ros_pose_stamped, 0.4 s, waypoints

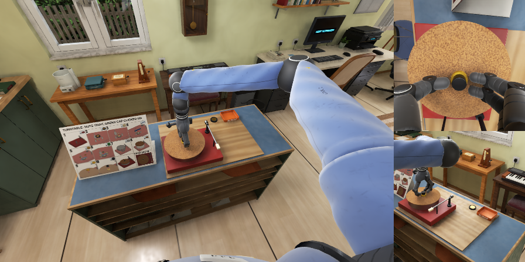R 742 -11 985, 0 0 -100, 99 15 0, 37, tips 0 -31 158, 15 29 160, -15 29 160. Base. Head -7 46. Camera 139 -14 1681, 69 -8 -72, -12 -99 0
pose: {position: {x: 0.7416, y: -0.0111, z: 0.9851}, orientation: {x: 0.651, y: 0.759, z: 0.000, w: 0.001}}
gripper: {position: 0.0373}
thumb: {thumb_x: 0.0000, thumb_y: -0.0308, thumb_z: 0.1585}
index: {index_x: 0.0152, index_y: 0.0289, index_z: 0.1598}
middle: {middle_x: -0.0152, middle_y: 0.0292, middle_z: 0.1601}
base: {forward: 0.0000, left: 0.0000, turn_left: 0.000}
head: {pan: -0.118, tilt: 0.799}

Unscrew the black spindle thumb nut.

pose: {position: {x: 0.7422, y: -0.0117, z: 0.9856}, orientation: {x: 0.649, y: 0.761, z: 0.000, w: 0.001}}
gripper: {position: 0.0272}
thumb: {thumb_x: 0.0000, thumb_y: -0.0248, thumb_z: 0.1585}
index: {index_x: 0.0152, index_y: 0.0239, index_z: 0.1599}
middle: {middle_x: -0.0152, middle_y: 0.0242, middle_z: 0.1601}
